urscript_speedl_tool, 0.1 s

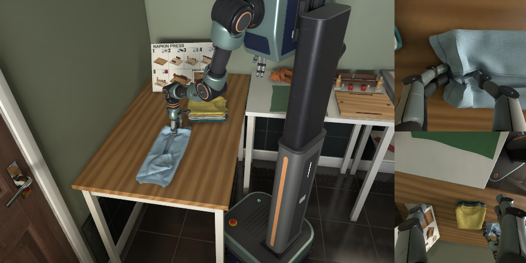R 284 708 1492, -19 98 5, 3 6 -100, 126, tips 0 -75 146, 12 74 147, -12 74 146. L -157 938 1272, 1 100 1, -22 1 -97, 47, tips 0 32 145, 12 -31 147, -12 -32 147. Base. Camera 1740, -3 60 80, 100 5 0

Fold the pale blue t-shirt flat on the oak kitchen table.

speedl(in_tool([0.000, 0.000, 0.000, 0.00, 0.00, 0.00]), a=5) # right
rq_move(0) # right
set_thumb([0.000, 0.000, 0.000]) # right
set_index([0.000, 0.000, 0.000]) # right
set_middle([0.000, 0.000, 0.000]) # right
speedl(in_tool([-0.001, 0.000, 0.004, 0.00, 0.00, 0.00]), a=5) # left
rq_move(162) # left
set_thumb([0.000, 0.000, 0.000]) # left
set_index([0.000, 0.000, 0.000]) # left
set_middle([0.000, 0.000, 0.000]) # left
set_base([0.000, 0.000, 0.00])
